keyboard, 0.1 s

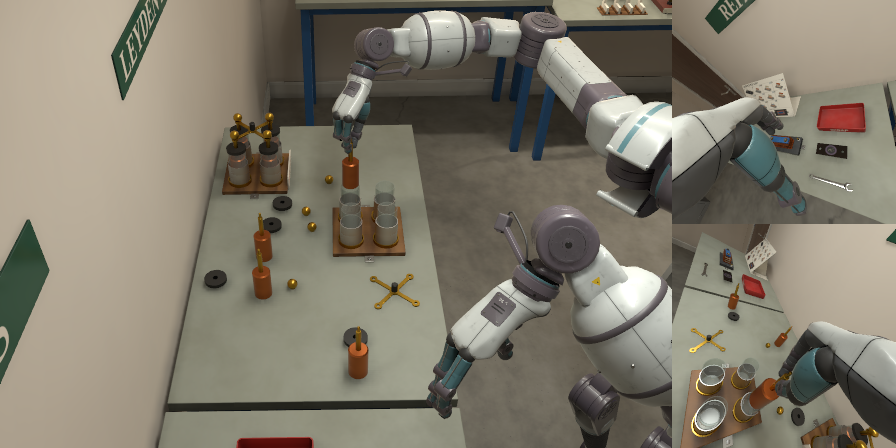R 24 987 1464, -4 100 -6, -59 -7 -81, 0, tips 21 44 153, 24 70 155, 8 55 79. L 193 842 637, 0 100 0, 79 0 62, 119, tips 22 14 152, 30 -130 154, 6 -130 154. Base. Camera 1243, -1 65 76, 100 1 0

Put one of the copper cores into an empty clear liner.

R> f5
